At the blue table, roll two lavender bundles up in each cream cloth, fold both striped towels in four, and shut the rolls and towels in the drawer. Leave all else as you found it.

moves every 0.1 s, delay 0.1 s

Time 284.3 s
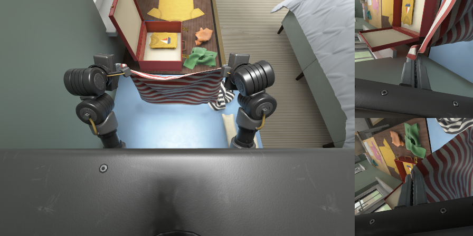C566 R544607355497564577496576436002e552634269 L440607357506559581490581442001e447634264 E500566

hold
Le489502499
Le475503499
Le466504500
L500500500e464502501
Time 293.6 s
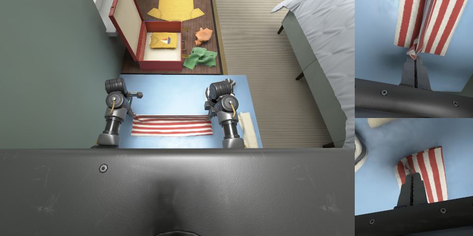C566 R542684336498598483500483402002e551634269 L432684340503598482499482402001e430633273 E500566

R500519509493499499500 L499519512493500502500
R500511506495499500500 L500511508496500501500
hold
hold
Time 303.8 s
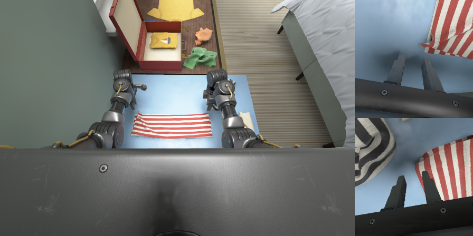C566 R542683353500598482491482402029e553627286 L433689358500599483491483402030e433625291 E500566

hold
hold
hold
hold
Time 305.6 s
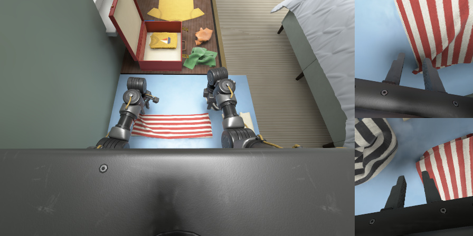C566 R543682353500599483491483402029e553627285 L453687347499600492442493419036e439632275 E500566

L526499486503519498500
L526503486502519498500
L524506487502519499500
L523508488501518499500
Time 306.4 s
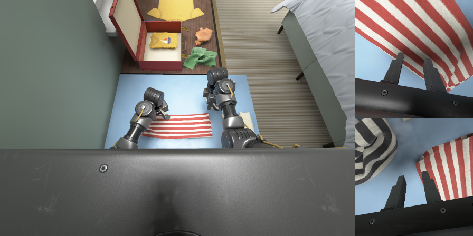C566 R542682353500599483491483402029e553627286 L472691337499600497410498457036e442634267 E500566

L523507487501518500500
L523507487501519500500
L523508487501519499500
L524508488501518499500
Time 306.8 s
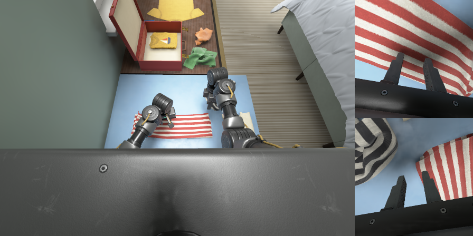C566 R542682353500599483491483402029e553627286 L482695331499600499401499485036e444634265 E500566

L522507488501517499500
L514507492501511499500
L505507497
R500500500 L500506500
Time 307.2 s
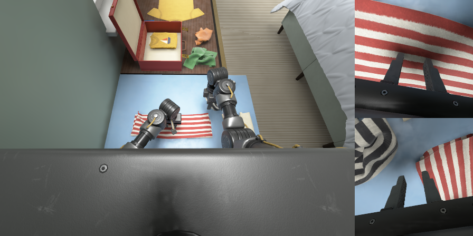C566 R542682353500599483491483402029e553627286 L488698328500600500400500501036e445634264 E500566

L499506500
L500506500
L500506500
L500504500
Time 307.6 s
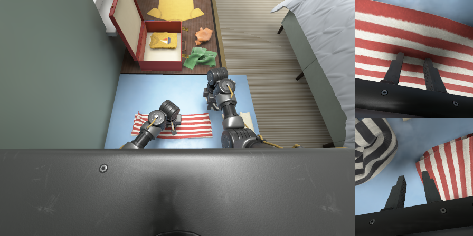C566 R543682353500599483491483402029e553627286 L489700328500600500400500501036e445634264 E500566

hold
L500502500500500500494
hold
hold
hold
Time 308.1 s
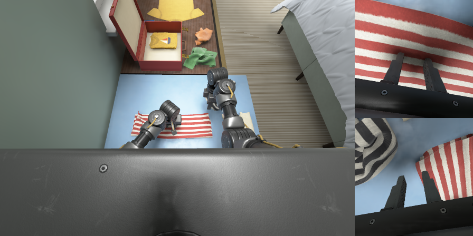C566 R543682353500599483491483402029e553627286 L489700328500600501400500501031e445634265 E500566

hold
hold
L499502500500500500494
hold
hold
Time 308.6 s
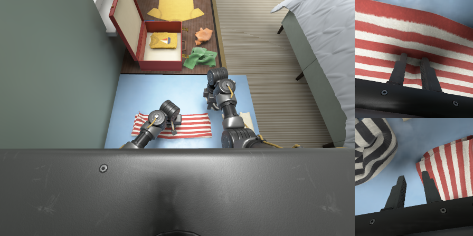C566 R543682353500599483491483402029e553627286 L488700328500600501400500501025e445634265 E500566

hold
L500502500499500500495
hold
hold
hold
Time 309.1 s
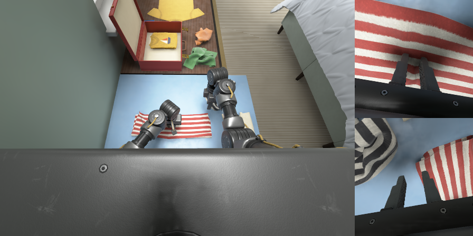C566 R543682353500599483491483402029e553627286 L489700328500600500400500501021e445634265 E500566

L500502500500500500494
hold
hold
L499502500
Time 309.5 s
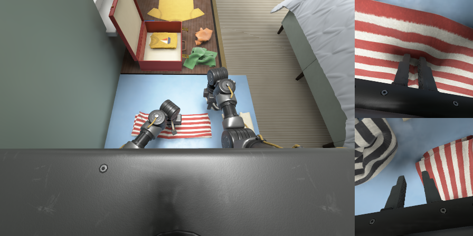C566 R543682353500599483491483402029e553627286 L489700328500600500400500501016e445634265 E500566

L499502500500500500494
hold
hold
hold
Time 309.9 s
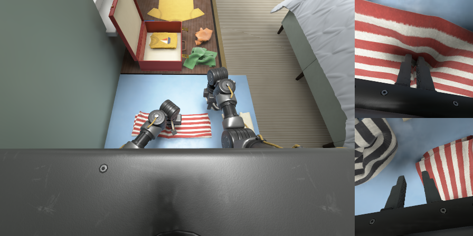C566 R543682353500599483491483402029e553627286 L489700328500600500400500501010e445634265 E500566

L499502500500500500497
hold
hold
hold
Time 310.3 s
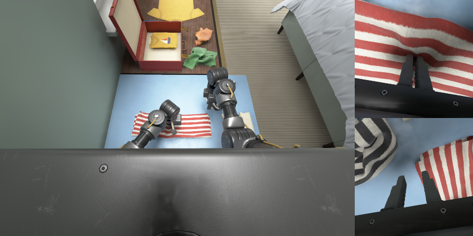C566 R543682353500599483491483402029e553627286 L489700328500600500400500501006e445634265 E500566

L499502499500500500495
hold
hold
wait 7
L499495500
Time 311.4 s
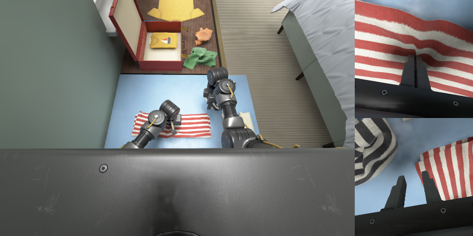C566 R543682353500599483491483402029e553627286 L488700328500600500400500501002e445634265 E500566

L498488500501500501500
L497483500502500500500
L497482499502500500500
L497482499
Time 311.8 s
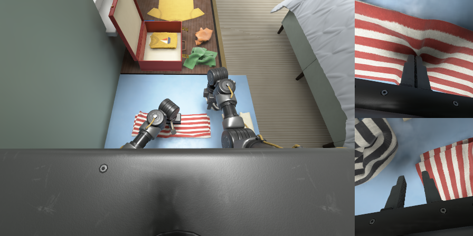C566 R543682353500599483491483402029e553627285 L488695328500600502400500501002e444635263 E500566

L498483500501500500500
L498489501501499500500
hold
hold
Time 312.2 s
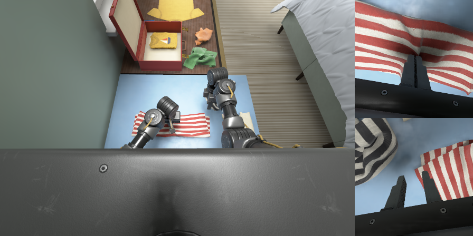C566 R543682353500599483491483402029e553627286 L487690328500600504400500500002e444635262 E500566

hold
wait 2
L502507500499500500500
L504515500498500500500
L505519500498500500500
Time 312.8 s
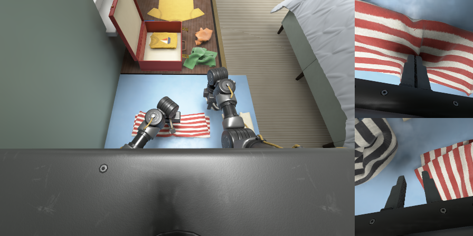C566 R543682353500599483491483402029e553627286 L487692328500600502400500501002e444635262 E500566

L504517500498500500500
L503513500
L501509499
L500507499
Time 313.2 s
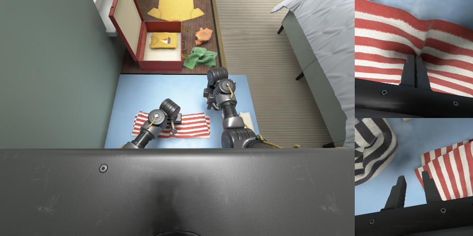C566 R543682353500599483491483402029e553627286 L489698328500600500400500501002e445634264 E500566

L500507500500500500513
hold
L501502500
hold
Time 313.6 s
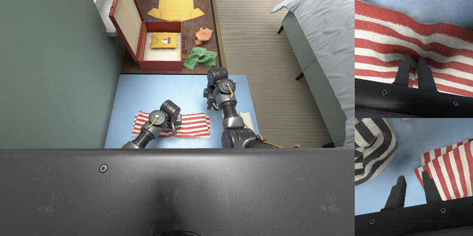C566 R543682353500599483491483402029e553627286 L489700328500600500400500501014e445634265 E500566

L500500500500500500516
hold
hold
L500501500
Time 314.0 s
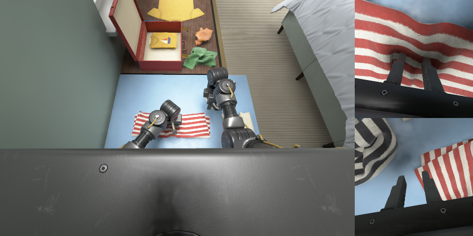C566 R543682353500599483491483402029e553627286 L489700328500600500400500501030e445634265 E500566

L500501500500500500515
hold
hold
hold
L499500500500500500516
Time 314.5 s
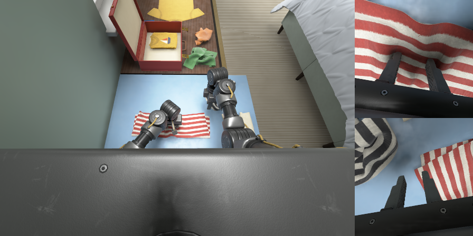C566 R543682353500599483491483402029e553627286 L489700328500600500400500501045e445634265 E500566

hold
hold
L500501499
L500501499500500500515
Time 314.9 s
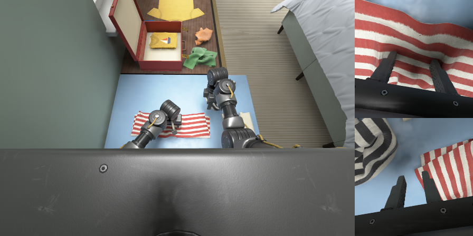C566 R543682353500599483491483402029e553627286 L489700328500600500400500501061e445634265 E500566

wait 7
L499501500
L499502500
L498503500
L498503500
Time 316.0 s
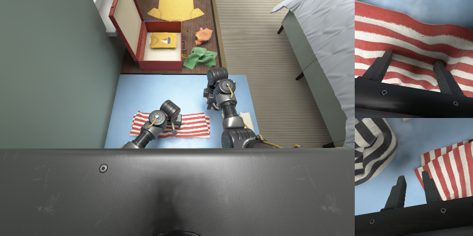C566 R543682353500599483491483402029e553627286 L489700328500600500400500501075e445634265 E500566

L498503500500500500493
hold
hold
hold
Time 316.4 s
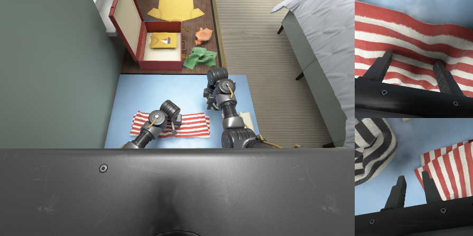C566 R542682353500599483491483402029e553627286 L489700328500600500400500501069e445634265 E500566

L499503500500500500493
hold
hold
hold
L500503500499500500493
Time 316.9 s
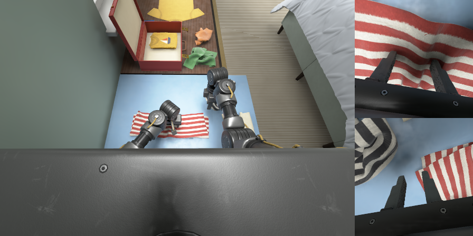C566 R543682353500599483491483402029e553627286 L488700328500600501400500501062e445634265 E500566

hold
hold
hold
L500503500500500500493
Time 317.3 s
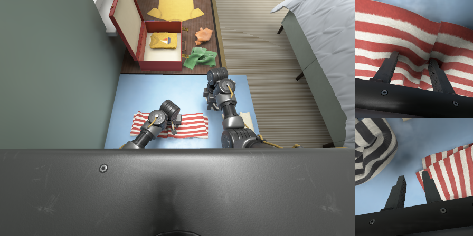C566 R543682353500599483491483402029e553627286 L489700328500600500400500501055e445634265 E500566

hold
hold
hold
L499503499500500500493
hold
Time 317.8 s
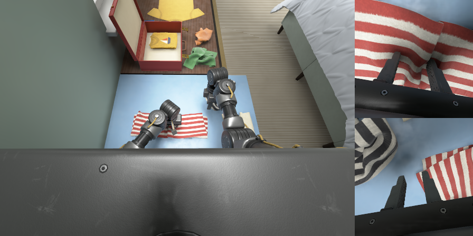C566 R543682353500599483491483402029e553627286 L489700329500600500400500501049e445634265 E500566

hold
hold
L500503499500500500493
hold
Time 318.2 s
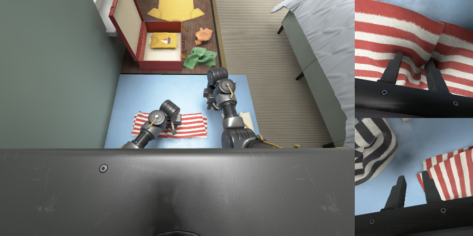C566 R543682353500599483491483402029e553627286 L488700328500600500400500501036e445634265 E500566

hold
hold
L500503500500500500493
hold
hold
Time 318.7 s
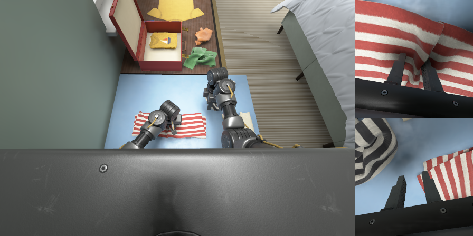C566 R543682353500599483491483402029e553627286 L489700328500600501400500501029e445634265 E500566

hold
L499503500499500500492
hold
hold
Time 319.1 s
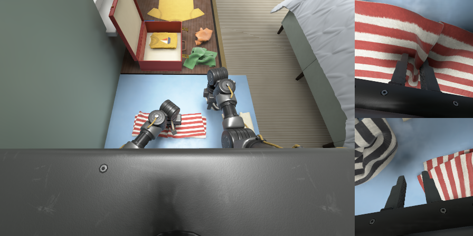C566 R543682353500599483491483402029e553627286 L488700328500600500400500501022e445634265 E500566

hold
L500503499500500500493
hold
hold
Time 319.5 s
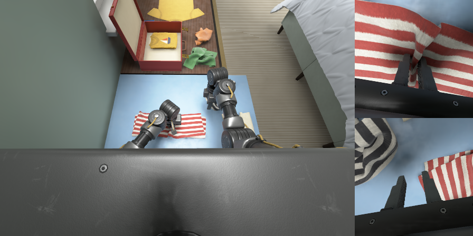C566 R543682353500599483491483402029e553627286 L488700328500600500400500501015e445634265 E500566

hold
L500503499500500500494
hold
hold
hold
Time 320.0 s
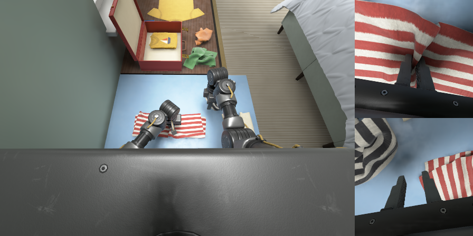C566 R543682353500599483491483402029e553627286 L488700328500600500400500501010e445634265 E500566

L501503500500500500497
L501503500500500500497
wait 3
L500502499
hold
hold
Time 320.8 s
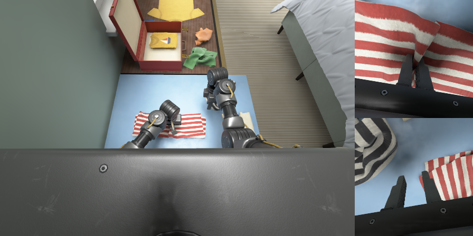C566 R543682353500599483491483402029e553627286 L488700328500600500400500501008e445634265 E500566

hold
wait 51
L499492500501500500500
L498481501502500500500
L498474501503500500495
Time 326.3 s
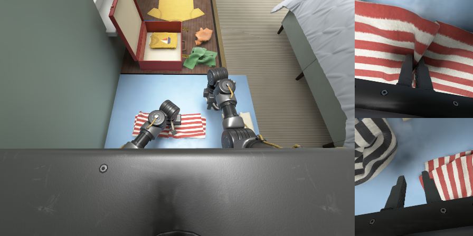C566 R543682353500599483491483402029e553627286 L488699328500600501400500500006e445634264 E500566

L497473501503500500500
L497473501503500500500
L497473502503500500500
L497474502503500500500
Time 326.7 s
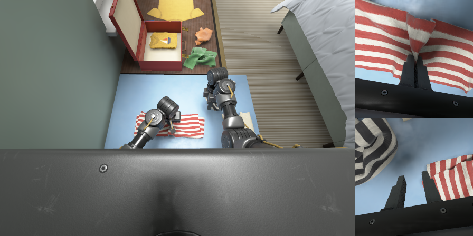C566 R543682353500599483491483402029e553627286 L487687329500600506400500500003e443635262 E500566

L497474502503500500500
L496474502502500500500
L495472503503500500500e503500499
L493470505505498500500e501500499
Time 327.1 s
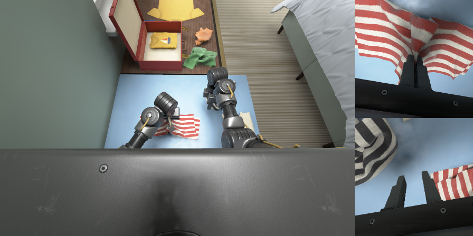C566 R543682353500599483491483402029e553627286 L485676330500600509400500501003e443635261 E500566

L490470506506497500500e496500500
L487470508507496499500
L486469509507495499500
L486468509507495499500
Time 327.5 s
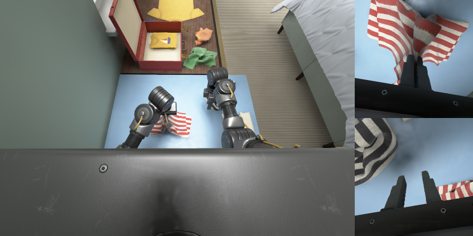C566 R542682353500599483491483402029e553627286 L482665332501599517400501497003e441636261 E500566

L486468509507495499500
L485470510507495499500
L483473510507494499500
L481477511506491497500
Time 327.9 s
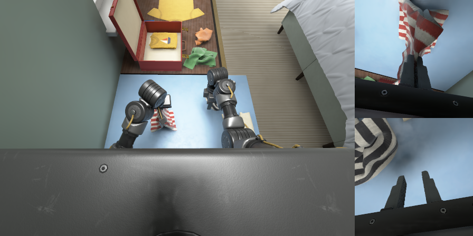C566 R542682353500599483491483402029e553627286 L475651336501596528401504489003e438635264 E500566

L480481511505487496500
L478485512505484495500
L478488512505484494500
L477489513504484494500
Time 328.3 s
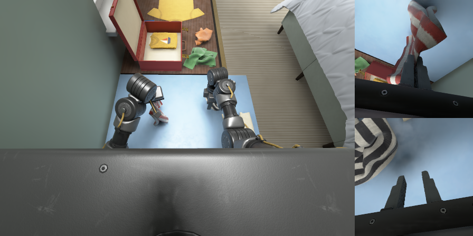C566 R543682353500599483491483402029e553627286 L467644341500594535405511472003e434635265 E500566

L477488512504484494500
L476488512504484494500
L476488512505484494500
L477488513505484494500
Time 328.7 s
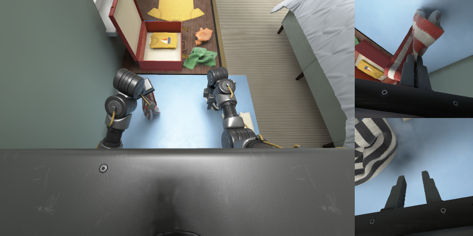C566 R543682353500599483491483402029e553627286 L457639346500592540415521452003e431635267 E500566

L476488513504484494500
L476490512504484494500
L476491512504484494500
L475494512503483494500
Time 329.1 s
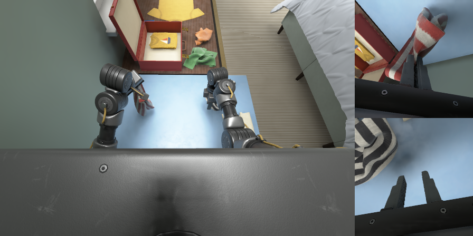C566 R543682353500599483491483402029e553627286 L448635351498589546430531436003e427634269 E500566

L475498512501483493500
L475501512500483493500
L475502512500483493500
L475502512500483493500
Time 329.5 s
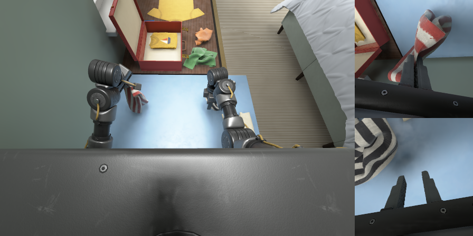C566 R543682353500599483491483402029e553627286 L439634356497589546448538424003e425633271 E500566

L474503512500482493500
L474503512501482493500
L474502512501482493500
L475502512500482493500
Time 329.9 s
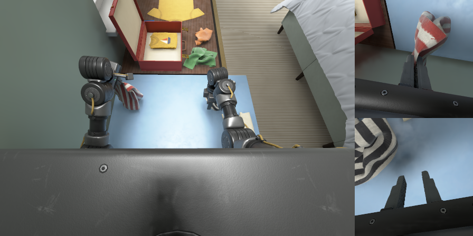C566 R543682353500599483491483402029e553627286 L427635361494589545475543413003e422632274 E500566

L476502512500484493500
L485501508500490496500
L494501502
hold
